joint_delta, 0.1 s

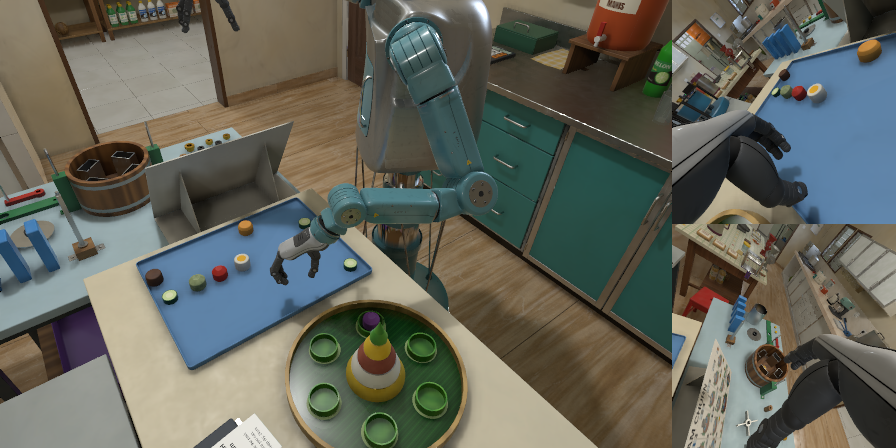R joints 106 2 -66 80 60 -106 69, 504 35 479, 0 0 -100, 100 0 0, 96, tips 15 -12 123, 21 106 124, 4 106 125. L joints -26 23 32 121 36 -64 -3, 308 449 68, 1 0 -100, -99 -16 -1, 45, tips 15 -17 124, 21 -77 125, 4 -77 125. Torso joints 376. Base. Camera 240 1146 813, -2 -76 -65, -100 3 0

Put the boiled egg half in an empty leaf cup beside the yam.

R500500500500500500500500 L588525414469470478509499t500500500i500500500m500501500
